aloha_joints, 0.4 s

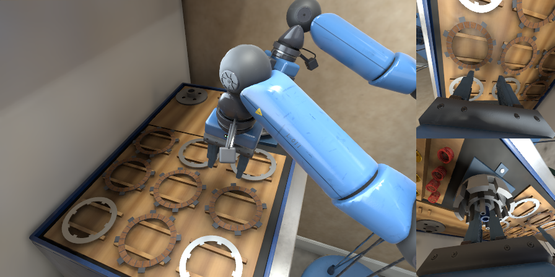R joints -13 4 114 19 -100 -41, 480 -55 94, 22 37 -90, -86 51 0, 20. L joints -5 -3 124 0 -111 -71, 429 184 83, 17 -2 -98, 96 24 17, 52. Torso joints 832. Base. Camera 208 501 476, 49 -59 -64, -80 -60 -6
[-0.090, -0.049, 2.157, 0.001, -1.931, -1.236, 0.55, -0.220, 0.072, 1.997, 0.325, -1.747, -0.709, 0.21, 0.832, 0.000, 0.000, 0.000]

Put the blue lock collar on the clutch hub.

[-0.090, -0.049, 2.157, 0.001, -1.931, -1.236, 0.55, -0.220, 0.071, 1.997, 0.324, -1.745, -0.709, 0.37, 0.832, 0.000, 0.000, 0.000]
